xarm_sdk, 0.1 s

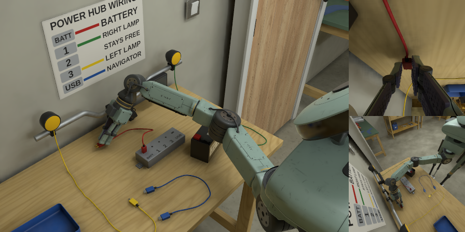R 918 86 895, 12 60 -79, -98 19 -1, 17. Camera 19 647 1823, 54 -57 -62, -72 -69 0
arm.set_servo_cartesian([918.0, 86.3, 894.5, -179.5, 38.0, -100.5])
arm.set_gripper_position(120)

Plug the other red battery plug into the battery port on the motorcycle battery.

arm.set_servo_cartesian([909.9, 78.0, 932.5, -174.2, 37.2, -98.7])
arm.set_gripper_position(0)
